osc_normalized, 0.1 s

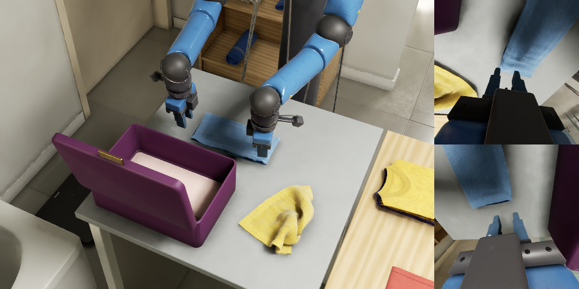R 499 -117 77, -14 -2 -99, 99 5 -14, 28. L 479 132 68, -19 -5 -98, -93 -32 20, 28. Base. Camera 1448 541 1225, -58 -34 -74, -50 87 0

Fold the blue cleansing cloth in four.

[-0.013, -0.041, 0.028, 0.002, -0.022, -0.007, 0.40, -0.021, 0.004, 0.007, 0.017, -0.013, 0.099, 0.40, 0.000, 0.000, 0.000]
